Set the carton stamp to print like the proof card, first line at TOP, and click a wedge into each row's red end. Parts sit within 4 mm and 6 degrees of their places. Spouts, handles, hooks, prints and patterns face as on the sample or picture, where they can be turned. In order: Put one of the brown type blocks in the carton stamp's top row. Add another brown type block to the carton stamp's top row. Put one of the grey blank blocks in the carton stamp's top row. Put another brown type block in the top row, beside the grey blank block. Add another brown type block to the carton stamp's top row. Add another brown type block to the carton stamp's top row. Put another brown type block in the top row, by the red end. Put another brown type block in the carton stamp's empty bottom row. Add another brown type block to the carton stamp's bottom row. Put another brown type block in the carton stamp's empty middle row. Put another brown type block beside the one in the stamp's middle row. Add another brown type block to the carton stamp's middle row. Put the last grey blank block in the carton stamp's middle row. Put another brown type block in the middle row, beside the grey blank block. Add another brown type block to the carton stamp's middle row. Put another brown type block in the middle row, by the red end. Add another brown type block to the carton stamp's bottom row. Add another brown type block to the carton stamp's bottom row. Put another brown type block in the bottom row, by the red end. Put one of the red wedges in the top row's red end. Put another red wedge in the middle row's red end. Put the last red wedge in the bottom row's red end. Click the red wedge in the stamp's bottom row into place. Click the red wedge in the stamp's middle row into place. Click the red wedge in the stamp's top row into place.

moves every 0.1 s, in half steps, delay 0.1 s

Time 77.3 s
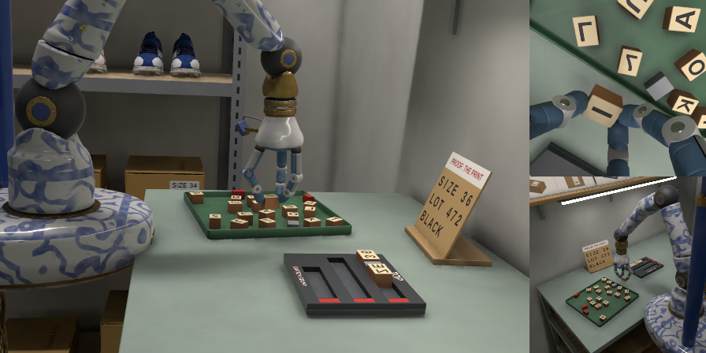C512 R511571542505600502594495534019t500464646i507504647m493504647e447457523

R567504393500512494500
R567506393500512494500e530520456
R567506393500512494500
R568504392500512494500
R567504395500512494500
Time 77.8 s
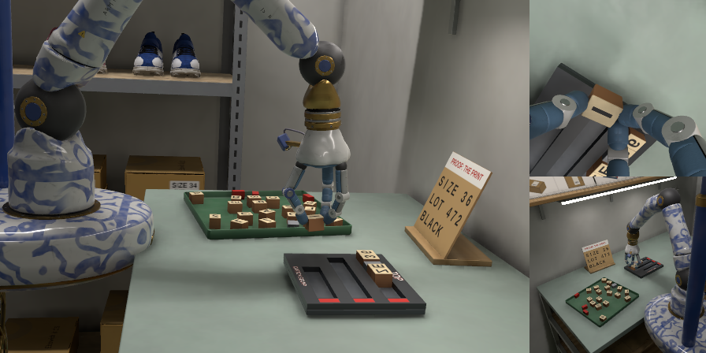C512 R532571510510599502597490522019t500464646i507504647m493504647e458464509

R567504395500512494500
R567506395500512494500
R563510401500510494500
R556514411500506494500
R541518438499504496500
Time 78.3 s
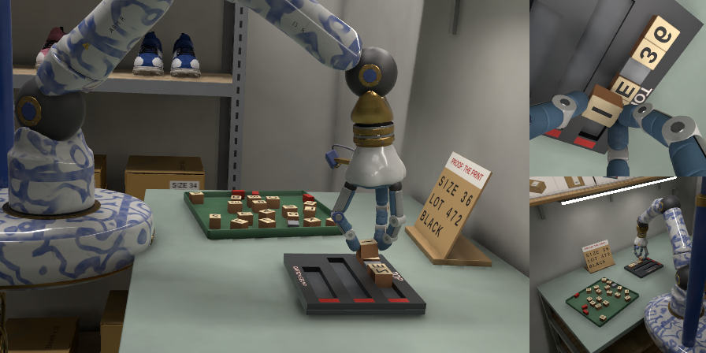C512 R547572485514599502598486514019t500464646i507504647m493504647e467473500

R524522463
R512516485
hold
hold
hold
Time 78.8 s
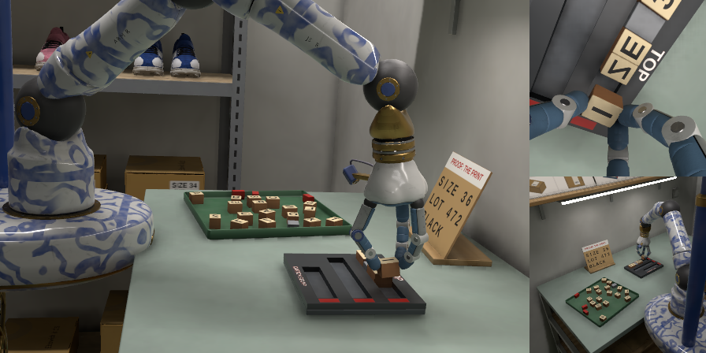C512 R552576477515599501598485513019t500464646i507504647m493504647e472480495

hold
R499514502503502497500
R499526502505502495500
R500526500503502497500
R500518500
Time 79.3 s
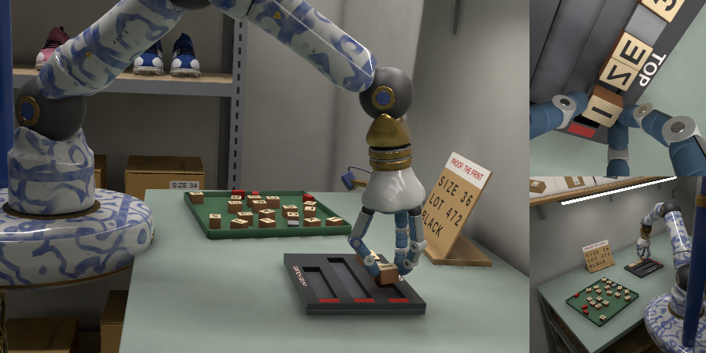C512 R552579477517598503598483511019t500464646i507504647m493504647e472480494

R498510501
R496506501
R498506499499500504500
R502508501499500510500
R505512503497500518500t500499501i500499500m500499500
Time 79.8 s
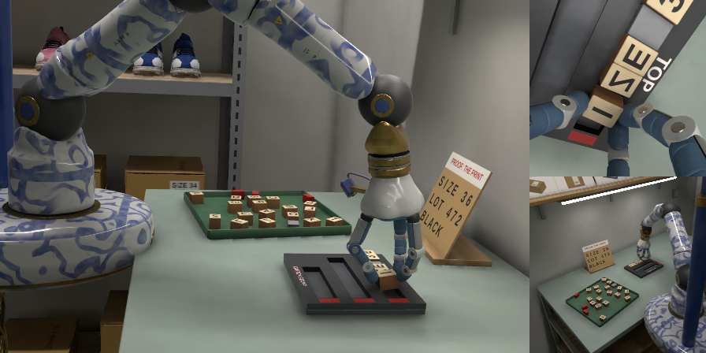C512 R552581478514599503598485511019t500465646i507504647m493505647e474482494

R505512505496500522500i499499500
R502508509498500514500t500500502m500498500
R500504506t500502501i498497499m500497499
R501502504499500502500t500504500i498497498m501496498
R503506503499500504500t500505499i498496498m501496498
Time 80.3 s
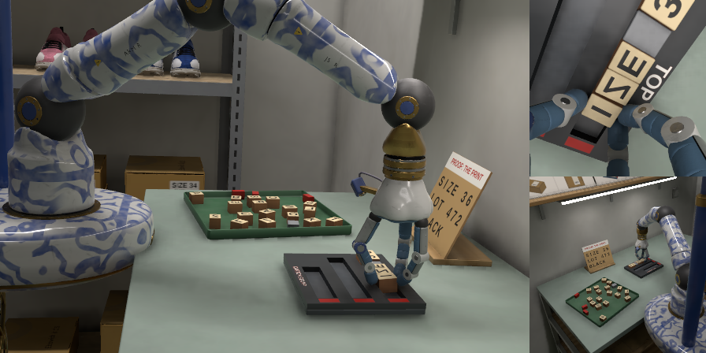C512 R553582479504600502599496511020t500463648i507504647m492504647e478487496

R503506503
hold
Rt500502498i500501500m501501500
Rt500503496m502501500
Rt500491498m503501500
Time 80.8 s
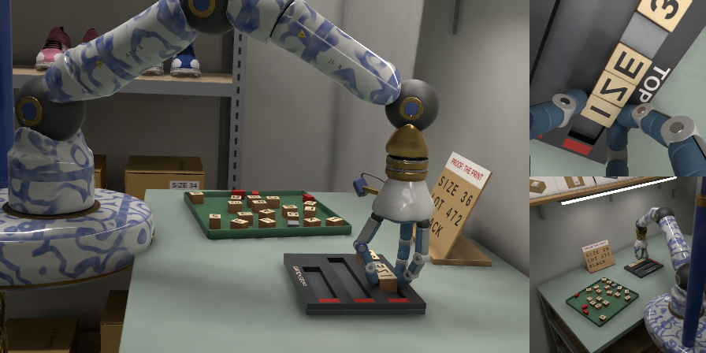C512 R553583480503600501599497511020t500463647i507504647m492504647e479489496

Rt500483499
Rt500476500m502498500
Rt500493502m500499500
Rt500506501
Rt500512501i499499500
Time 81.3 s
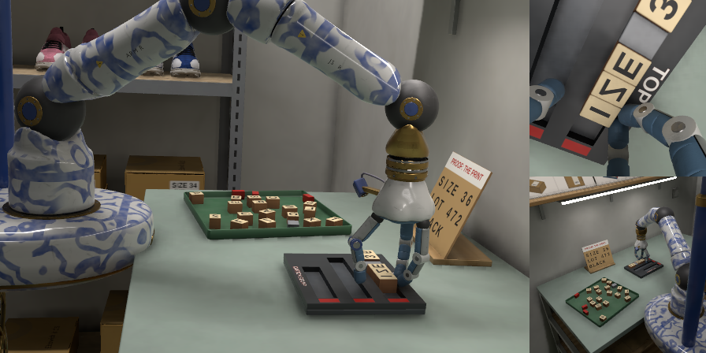C512 R553583480503600501599497511032t500445646i508505647m493504647e479489496

Rt500509500
hold
hold
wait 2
R502502499
R504498501499498502500
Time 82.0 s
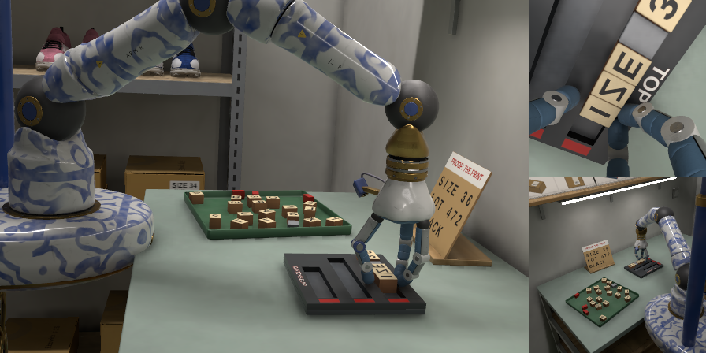C512 R553583480503600501599497511025t500456647i508504647m493504647e479489496

R500484506
R497468518500494500500
R490460547500488500500
R484464578500480500500
R479478604500474500500
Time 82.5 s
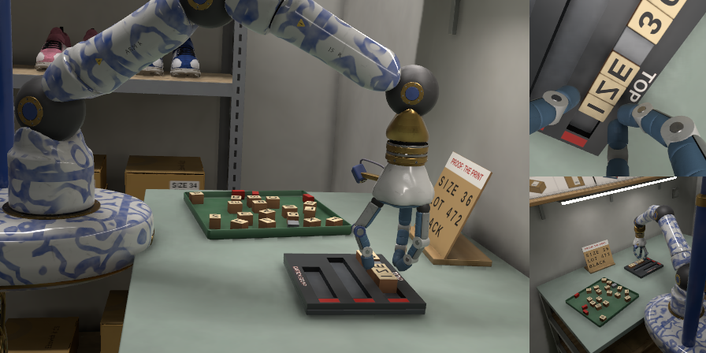C512 R553577485502600501599498516024t500456647i508504647m493504647e477485499

R476492618501468502500
R475500620499466502500
R477502620499466502500
R477502620499466502500
R477502620502466501500
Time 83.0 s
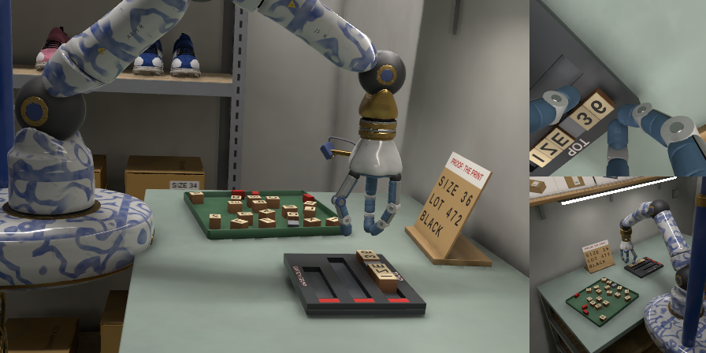C512 R546574515501600501590499544024t500456647i508504647m493504647e473476511

R475504620502466501500
R475504620500466500500
R476504618499466502500
R475502620499466502500
R476502618500468500500
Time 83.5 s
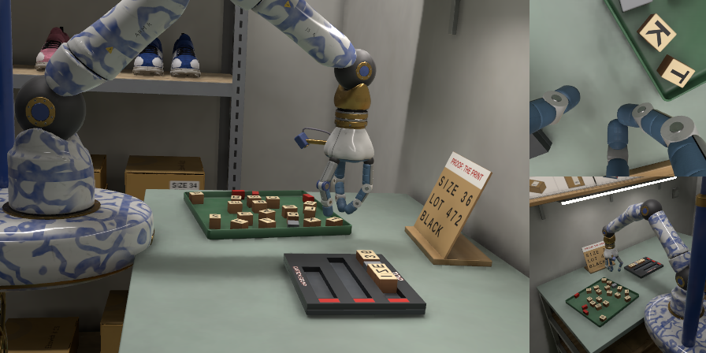C512 R540574548500600501571499570024t500456647i508504647m493504647e472474524

R477504620500468500500
R477504618500468500500
R475506620502468501500
R478508610502474501500
R479514596500482500500
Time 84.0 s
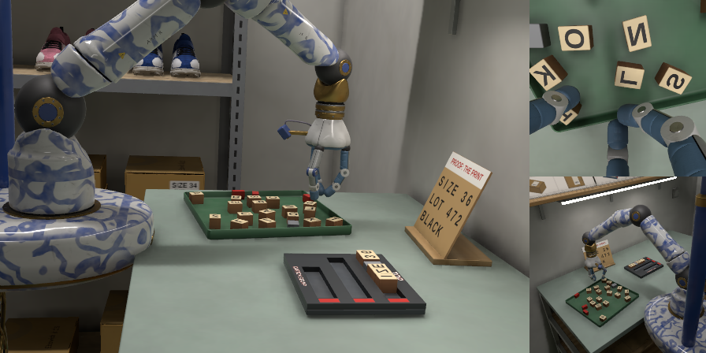C512 R532575584500600500544500590024t500456647i508504647m493504647e473480541

R486520569500490500500
R491522541
R495514517502498499500
Re503500495
hold
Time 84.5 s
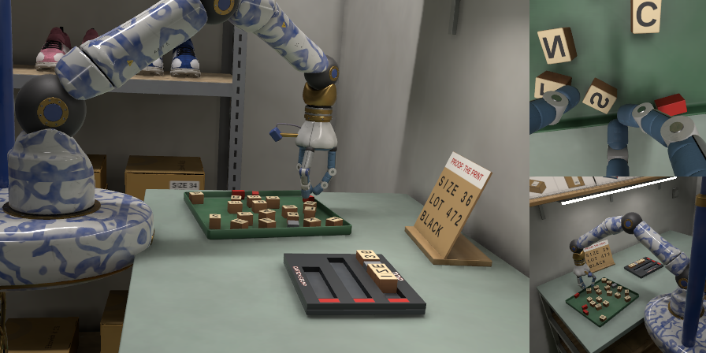C512 R529579598500600500538500593024t500456647i508504647m493504647e474484547

hold
R500516500
R500530500
R501534498500502500500
R501528498
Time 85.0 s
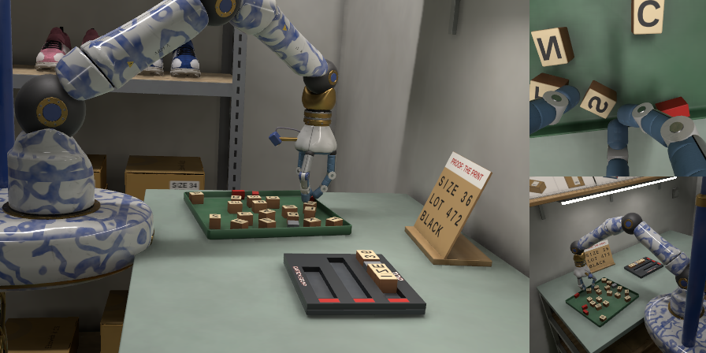C512 R529581597500600501538500593024t500456647i508504647m493504647e476485547

R500518500
hold
hold
hold
Rt500508499
hold
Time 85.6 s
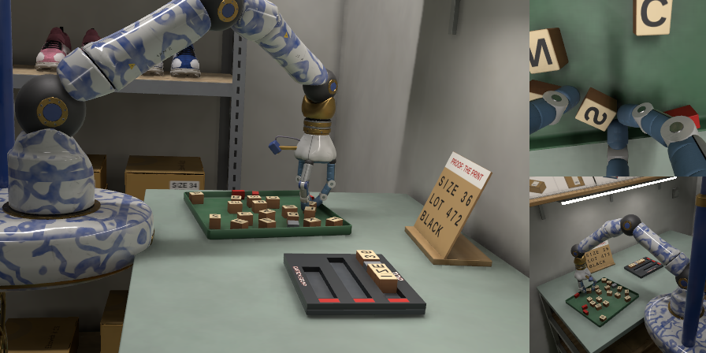C512 R529585597500600500538500592024t500456647i508504647m493504647e476487547

Rt500507500
Rt500504500
Rt500505501i499500499m500499499
Rt500507500i499499498m501499498
Rt500508499i498498497m501498497
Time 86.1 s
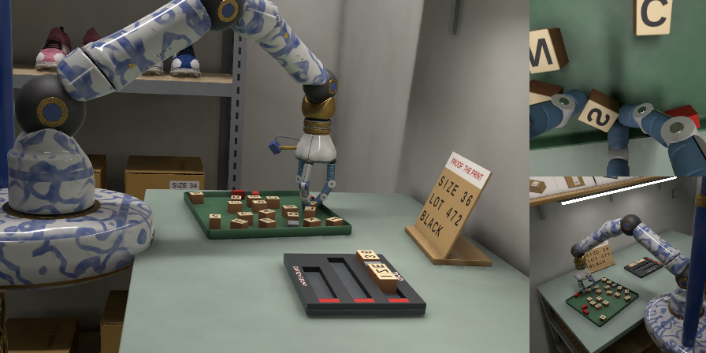C512 R529585597500600500538500592020t500463647i507505647m493505647e476487547

Rt500508498i498497497m502497497
Rt500507497i498496498m502496498
Rt500506496i498494499m503494498
hold
hold
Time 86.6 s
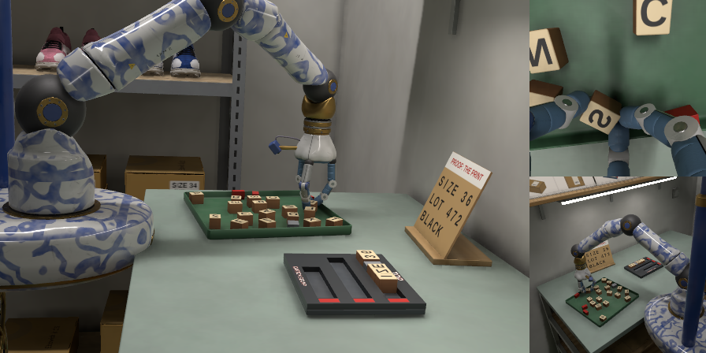C512 R529585597500600500538500592019t500465646i507505646m493505646e476487547

R500482500
R501462496
R503446482500502500500
R506442462500506500500
R512454429502512501500
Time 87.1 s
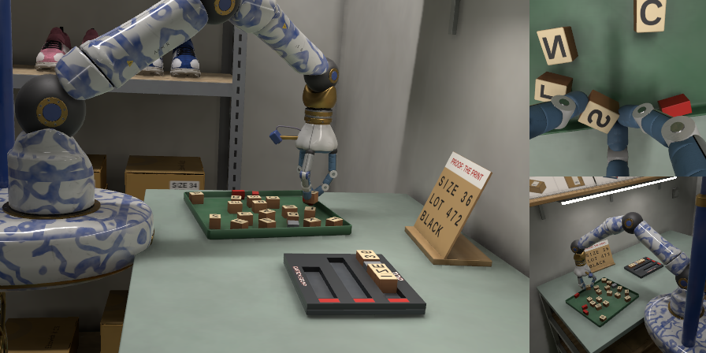C512 R530578596500600500539499592019t500464645i507504647m493504646e474483545

R519472397502518501500
R523490382502526499500
R522498377503530497500
R522502377502532499500
R522504377504532499500
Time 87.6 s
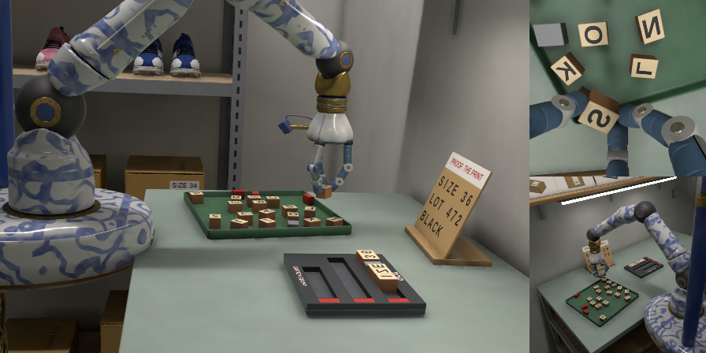C512 R535571569502600503556496583019t500464645i507504647m493504646e470474530

R523504380505532497500
R521504379503532497500
R522504377501534496500
R522504377501534496500
R521504379501532496500
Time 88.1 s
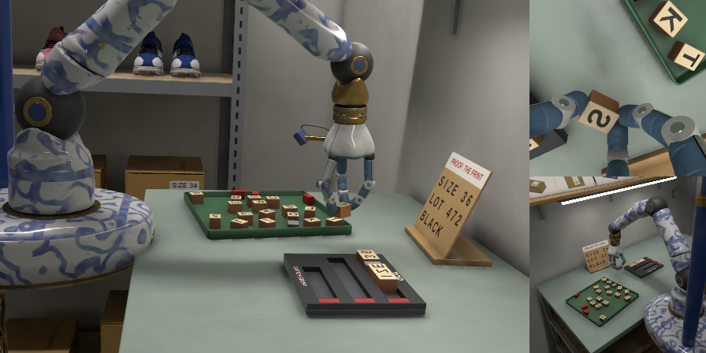C512 R541571536506600505579492561019t500464645i507504647m493504646e468471516

R522504377501532496500
R521504379502532494500
R521504381502532494500
R521504379501532496500
R523504382501530496500
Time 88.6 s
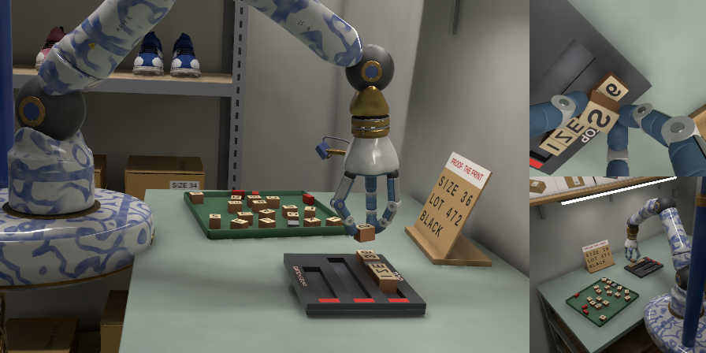C512 R547571502512599505593487534019t500464645i507504647m493504646e468473505

R521508390501524496500
R518514401499518496500
R512522429499510498500
R507524458499504498500
R503516482
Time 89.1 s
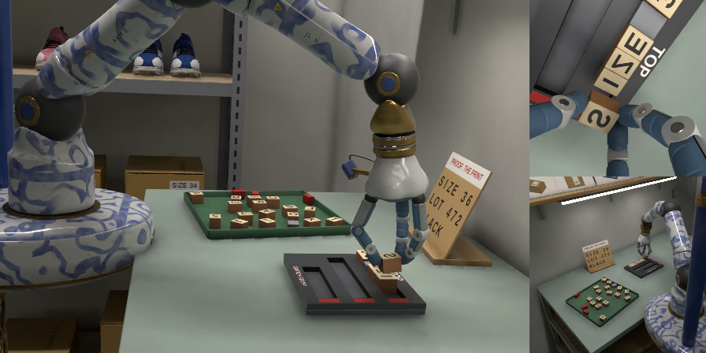C512 R552574475515599503598485515019t500464645i507504647m493504646e472480494

R501506496
hold
hold
R502516501505502497500
R502528501507504496500
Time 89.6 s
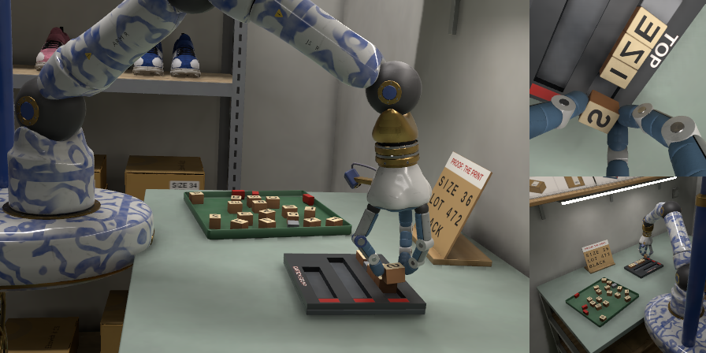C512 R553576473516599503598484515019t500464645i507504647m493504646e472482492

R500526500505504495500
R499516502
R498508501
R496506499499500502500
R498506499498500506500
